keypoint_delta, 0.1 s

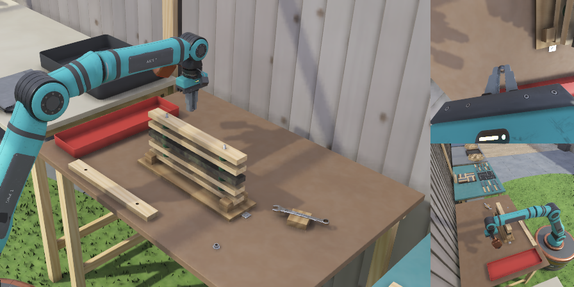R -57 911 1779, -1 100 -1, -71 -1 -70, 12. Camera 1052, 2 51 86, 100 -3 0

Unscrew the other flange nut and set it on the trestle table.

R523539556496500499503500506
